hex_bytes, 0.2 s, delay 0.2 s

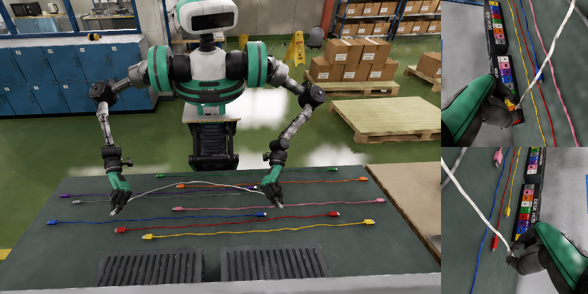R -423 716 601, -34 71 -62, 88 1 -47, 0, tips 16 36 124, 16 57 127, 6 45 63, -10 42 56, -22 42 51. L 194 714 615, 38 70 -60, 85 -1 53, 0, tips 15 -35 124, 16 -56 127, 6 -45 63, -10 -42 56, -22 -42 51. Base. Camera 795, -2 59 81, 100 3 0

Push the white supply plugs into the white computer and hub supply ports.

805A5982A742808754FFF8008008008008008008008008008008008008008008007F65C28458B87F88BFFFF800800800800800800800800800800800800800800800800800800
